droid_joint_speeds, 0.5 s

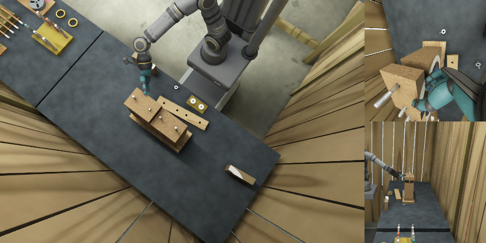R joints 93 17 64 111 47 55 77, 500 -91 267, 72 69 3, 5 0 -100, 32, tips 14 14 105, 18 59 105, 4 59 105. Torso joints 495. Base. Camera 665 227 1296, -16 -11 -98, -60 80 0

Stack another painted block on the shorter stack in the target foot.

[0.19, -0.13, 0.07, 0.13, 0.12, 0.08, -0.17, 0.31, -0.002, -0.015, 0.000, 0.000, 0.029, 0.001, 0.000, 0.026, 0.000, 0.000, 0.000, 0.000, 0.000]
